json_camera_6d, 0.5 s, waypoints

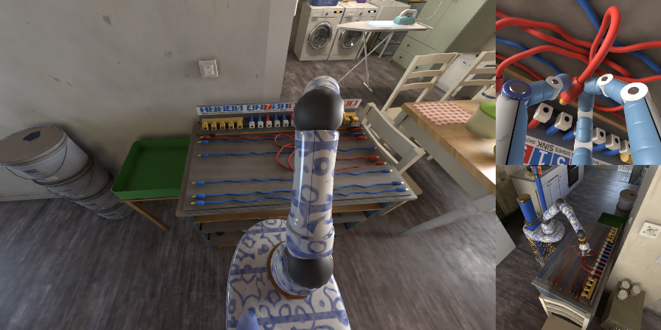R 264 -150 820, -2 42 91, -99 12 -7, 11, tips 0 -17 145, 10 8 142, 1 10 140. Base. Head -4 53. Camera 652, 0 -60 -80
{"arm": {"position": [0.264, -0.150, 0.820], "rotation": [0.144, 0.899, -0.413, -0.989, 0.124, -0.075], "gripper": 0.011, "thumb": [0.000, -0.017, 0.145], "index": [0.010, 0.008, 0.142], "middle": [0.001, 0.010, 0.140]}, "base": [0.000, 0.000, 0.000], "head": [-0.070, 0.926]}

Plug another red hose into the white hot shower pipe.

{"arm": {"position": [0.259, -0.175, 0.875], "rotation": [0.150, 0.902, -0.404, -0.989, 0.131, -0.074], "gripper": 0.043, "thumb": [0.000, 0.023, 0.113], "index": [-0.028, -0.016, 0.098], "middle": [0.029, -0.017, 0.099]}, "base": [0.000, 0.000, 0.000], "head": [-0.070, 0.925]}
